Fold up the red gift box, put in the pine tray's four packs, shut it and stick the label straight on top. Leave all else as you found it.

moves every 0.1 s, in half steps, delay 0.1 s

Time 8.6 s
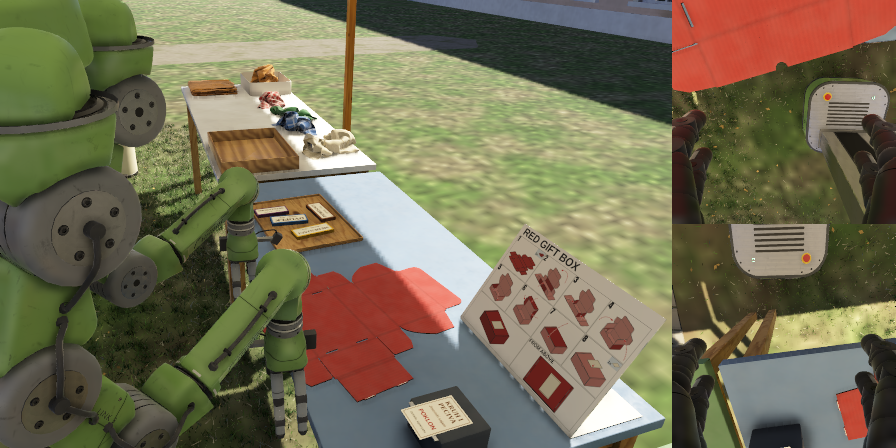C527 R486675424500600500478500598126t518426647i518574647m482574647r482426647e443633363 L455674508500600500522500402126t518574647i518426647m482426647r482574647e412628446

R499500498 L499498498
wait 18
R497504499 L497506499
R497518499e500518500 L497520499e500520500
R499534498e500536500 L499534498e500536500
R499544498e500546500 L499544498e500544500
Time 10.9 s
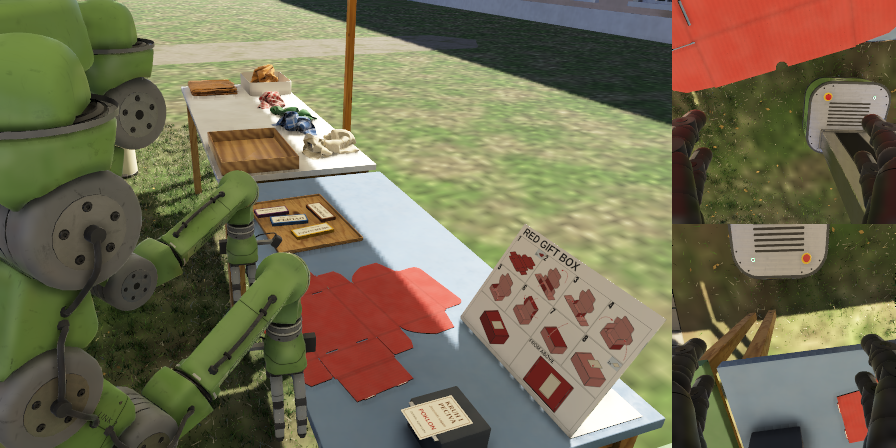C527 R486678424500600500478500598126t518426647i518574647m482574647r482426647e443634363 L455677508500600500522500402126t518574647i518426647m482426647r482574647e412630446

R500540500e500542500 L500540500e500542500
R500528500e501532502 L499528498e500532500
R499512498
hold
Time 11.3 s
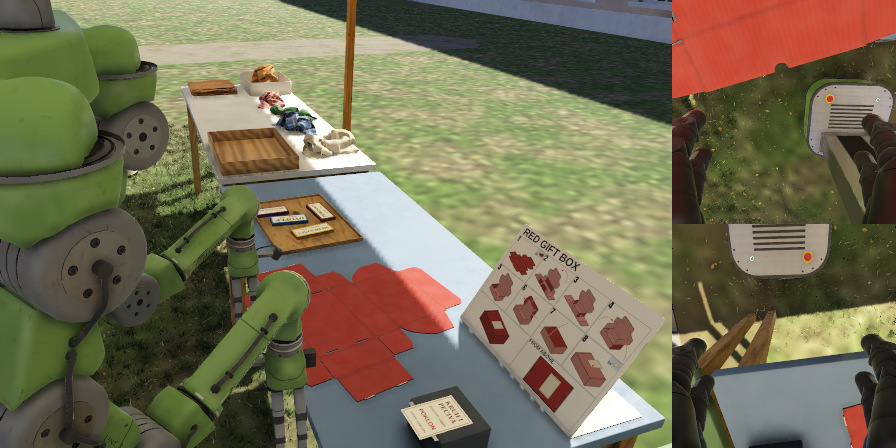C527 R486685424500600500478500598126t518426647i518574647m482574647r482426647e443643363 L455685508500600500522500402126t518574647i518426647m482426647r482574647e412638446

hold
hold
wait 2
Le501508502
Re501502502 Le503516503
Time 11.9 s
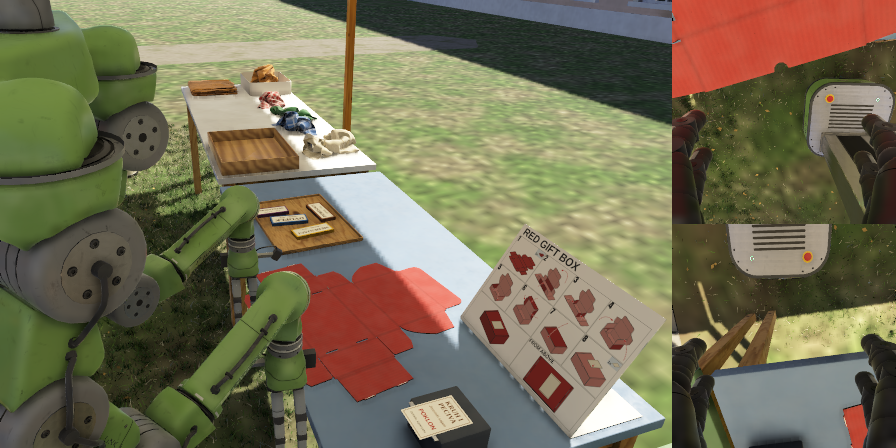C527 R486685424500600500478500598126t518426647i518574647m482574647r482426647e443643363 L455685508500600500522500402126t518574647i518426647m482426647r482574647e412639446

hold
hold
hold
B500501501
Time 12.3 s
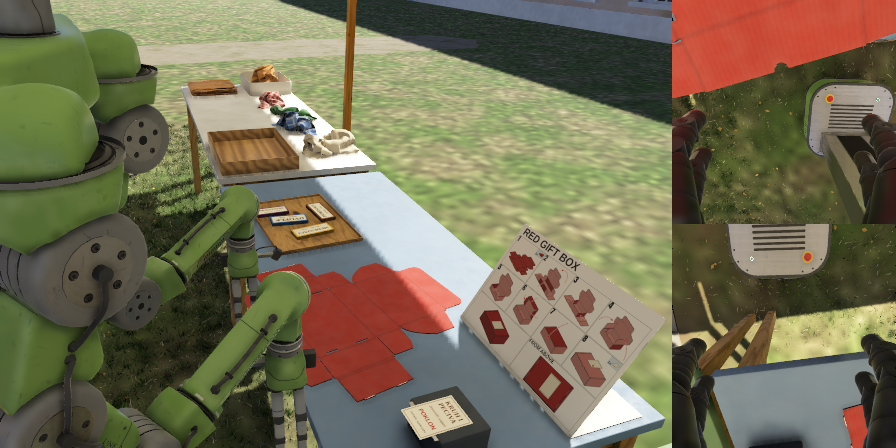C527 R486685424500600500478500598126t518426647i518574647m482574647r482426647e443643363 L455685508500600500522500402126t518574647i518426647m482426647r482574647e412641447

B501506504
B502515509
B503526515
B504535522
